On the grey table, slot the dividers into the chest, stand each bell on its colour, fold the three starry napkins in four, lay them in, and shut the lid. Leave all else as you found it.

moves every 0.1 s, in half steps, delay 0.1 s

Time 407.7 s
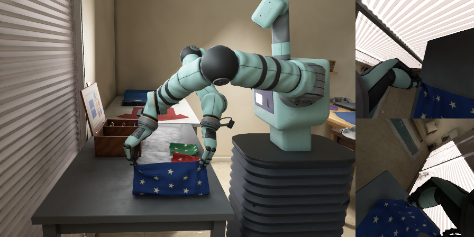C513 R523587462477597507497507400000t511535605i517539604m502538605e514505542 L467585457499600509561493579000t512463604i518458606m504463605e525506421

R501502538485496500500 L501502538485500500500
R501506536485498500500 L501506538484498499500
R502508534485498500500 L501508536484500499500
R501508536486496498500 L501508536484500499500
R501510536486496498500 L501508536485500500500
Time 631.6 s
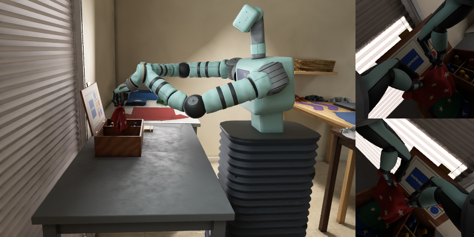C513 R434562583490597477405484474000t510532606i516543606m503546606e510525656 L435563566487597521598516488000t514468605i518455606m504456604e519549510

R490526499500500506500t505524490i499483492m500493496 L489522495500500506500
R488524498500500506500t505525490 L489522496500500506500
R487524500500500508500 L487522496500500508500
R485522500499500510500 L487522496499500510500
R484522497499500510500 L485522495499498510500
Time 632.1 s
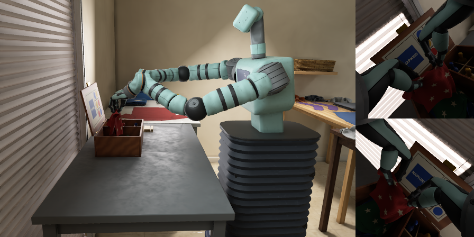C513 R430570583483596476406477474000t511532606i519543606m503546605e510532653 L431570566480596521597522488000t514468605i518455606m504456604e520552510

R484522499499500510500 L483520495499500510500
R482520498499500510500 L482518497499500510500
R480516498499500510500 L480516496499500510500
R477514499498502512500e496512480 L476512497500500513500
R473510498500502513500 L474510496500500513500
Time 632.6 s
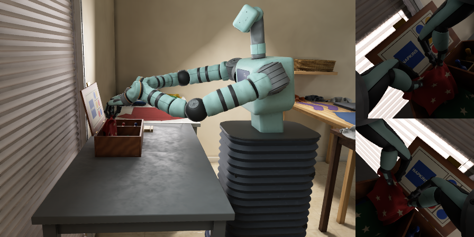C513 R423576582475594475409469474000t511532606i519543606m503546605e510536650 L425577565471594520594531488000t514468605i518455606m504456604e520552512

R469508499500500513500 L472508496500500515500
R473508498500500513500 L475506494498500514500
R485512500498500512500 L485508495498500512500
R500514500500500508500 L501512498
R515516500 L515516498
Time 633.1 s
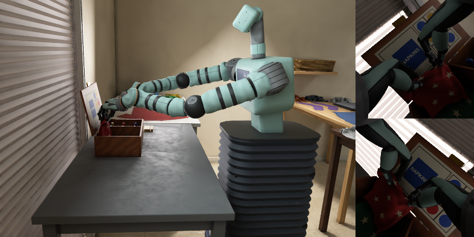C513 R417580582466590475412459474000t511532606i519543606m503546605e510540645 L417580564462590519590541488000t514468605i518455606m504456604e520550515

R525514499500500500500 L526514498500500500500
R531510501499500496500 L532510497501500496500
R533508502500500494500 L534506500502500494500
R533508502502500492500 L534506500500500492500
R531510501502500492500 L532508499500500492500
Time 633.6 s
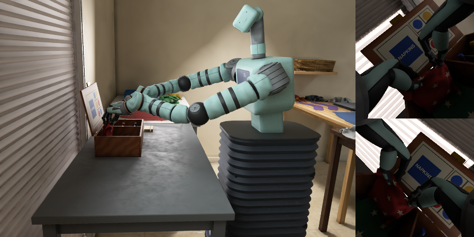C513 R422584582467591475412460475000t511532606i519543606m503546605e512544649 L423584565463591520591540488000t514468605i518455606m504456604e523557512

R530510503500500492500 L530510499500500492500
R529512503501500490500 L530512499501500490500
R529514503502500488500 L527512500502500488500e503506490
R527514500502500488500 L525512499502500488500e502504492
R525514501502500488500 L525514499502500488500e505506497
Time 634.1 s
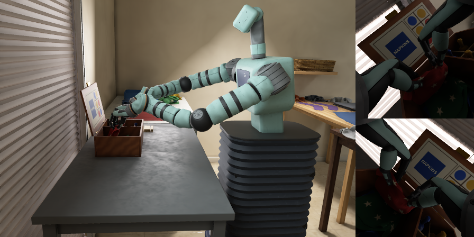C513 R430588582475594476409469474000t511532606i519543606m503546605e514545653 L431588565471594520594531489000t514468605i518455606m504456604e525562509

R525514501502500488500 L525514499502500488500
R523516501502500488500 L523514499501500490500
R518512502501500490500 L517512499500502492500
R513508500500500494500 L513508498500502494500
R508504500 L509504499499500496500
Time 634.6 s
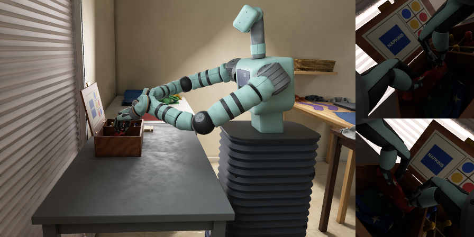C513 R436593582485596477406479474000t511532606i519543606m503546605e514545654 L437593565481596521597522489000t514468605i518455606m504456604e527564508

R506500502501500498500
R504496501 L503496499
hold
hold
hold
R506500500501500498500 L507498498501500498500
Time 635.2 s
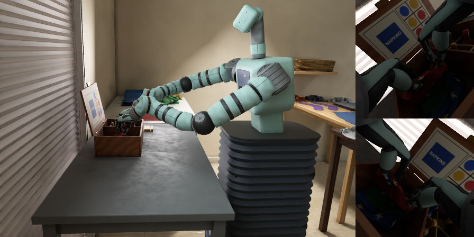C513 R437594582486596476405480474000t511532606i519543606m503546605e514545654 L438594565483596521597520489000t514468605i518455606m504456604e527564508

R508504500 L509502499501500496500
R512506502501500496500 L513506500502500494500
R514510502500500492500 L516508501502500494500
R516512503500500492500 L516510501502500494500
R518512503500500492500 L516512501500500492500
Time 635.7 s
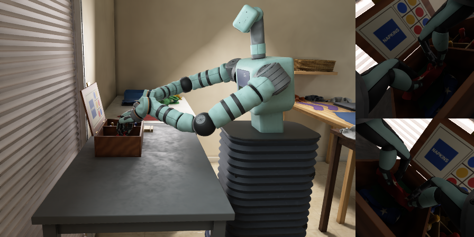C513 R439596583491597477405484474000t511532606i519543606m503546605e514546654 L441596565487597522598516489000t514468605i518455606m504456604e528566508

R518514503502500492500 L516512501500500492500
R516514501502498494500 L517512499500500494500e498496493
R515512500500498494500 L515512498502500494500e495492488
R515510500500500494500 L513508498502500494500e496494492
R511508499 L511506499e497496497
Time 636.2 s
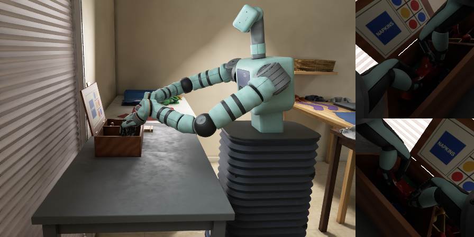C513 R444601583498597477404491474000t511532606i519543606m503546605e515547655 L445601566494597522599509489000t514468605i518455606m504456604e529566506

R506502500501500498500 L507502498501502498500e498498499
R506498502 L505498497
Rt504523491i497484493
Rt504525490i497483492
L503496499
hold
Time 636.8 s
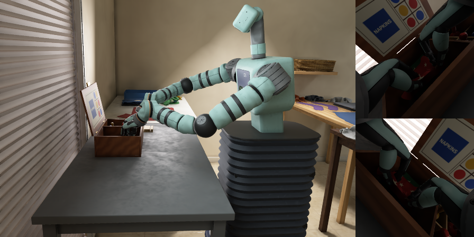C513 R444602583499597477404492474000t510532606i518543606m503546605e515547655 L446602566495597523599508488000t514468605i518455606m504456604e529566506

R503496499 L503496499
hold
hold
hold
L503496499
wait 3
R502498501
Rt504519493i499488495m501496498 L503498499501500498500t500485494i499510495m500501499
R502500501501500498500t503504498i500501499m501504500 Lt499498498i500499499m500493501
R504500501t503491499i500514501m500511500 L503500497499498497500t499509500i500489499m500487501
R504500501501500498500t502488499i499515499m500512500 Lt499513500i500488499m500488501
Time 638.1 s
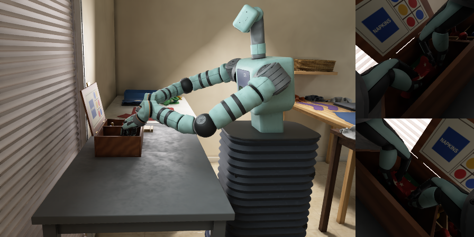C513 R444603583499597477404493474004t512532605i518547606m504550605e515547655 L446603566496597522599506489005t514468604i518452605m504450605e529566506

R502500501501500498500t501487499i499513499 L503500499501500498500t499512501i499488500
R503500499501500498500t500493500i500505499m500504500 L503500499i500495500
R504500499501500498500m500501500 L504500499501500498500t500502500
hold
L503498499
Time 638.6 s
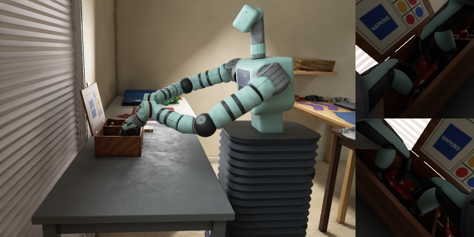C513 R445604584501597478404495474026t513520605i518558605m503558605e515547655 L446604566498597523599505489024t513479604i518442605m504442605e529566507

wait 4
R503496497 L503496497
hold
R503496497 L503496497
hold
hold
hold
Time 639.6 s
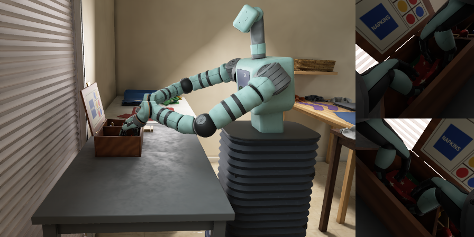C513 R445603583501597478404495474026t513520605i518558605m503558605e515547654 L446603565498597523599505489024t513479604i518442605m504442605e529566506

R504490501501500498500 L504490499499500497500
R504480501501500496500 L505480497
R504470501501502496500 L505470497501500496500
R505464504499502496500 L505464497502500494500
R506460502499500496500 L505460497
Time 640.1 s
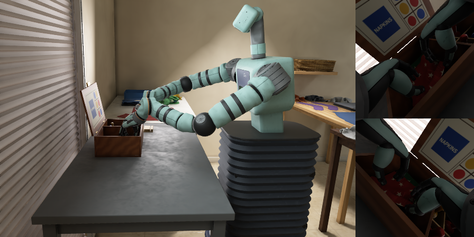C513 R445599584503598478403498475026t513520605i518558605m503558605e514545655 L447599565501597523599502489024t513479604i518442605m504442605e528565506

R504458499501500496500 L505458497499500496500
R504458499501500496500 L505458497
R503456497 L503458497
R506458495501500498500 L503456497501502498500
R506458495501500496500 L505458497501500496500
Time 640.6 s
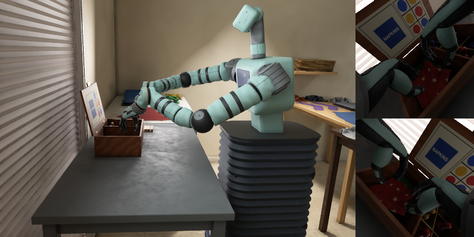C513 R446588584506597478403501475026t513520605i518558605m503558605e513539657 L447588565503597522599499489024t513479604i518442605m504442605e526562506

R508458496499500496500 L509460497501500496500
R509460497499500496500 L511460497499500496500
R511464497502500494500 L511462497500500494500
R514468496 L511466497
R511474497499500497500 L511476497501500498500
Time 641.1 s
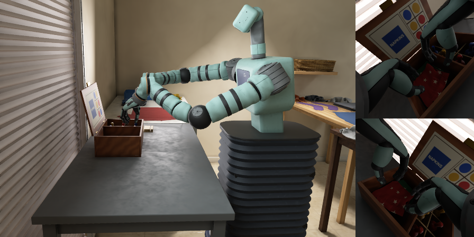C513 R448578583511597479403505475026t513520605i518558605m503558605e512533657 L449578564508597523599494489024t513479604i518442605m504442605e524558505

R507484498499500497500 L509484497501500498500
R505490497 L504490499501500498500
hold
hold
hold
hold
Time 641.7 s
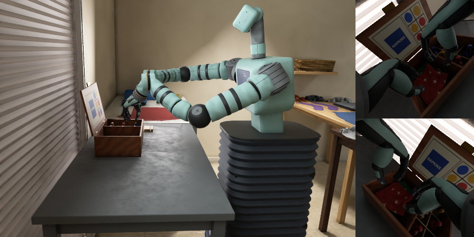C513 R449576583512597478403506475026t513520605i518558605m503558605e512531658 L450576564509597523599493489024t513479604i518442605m504442605e523557505

B504500500
B515500500
B527500501
B533500501
B531500501
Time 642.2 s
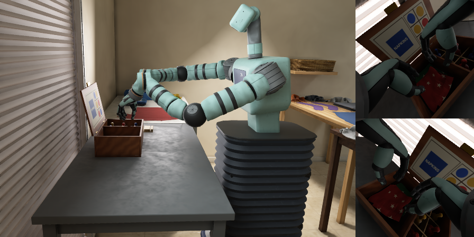C513 R442575582512597478404506474026t513520605i518558605m503558605e506531657 L443575563509597523599494489024t513479604i518442605m504442605e517557505

L503496499 B520500500
hold
hold
hold
hold
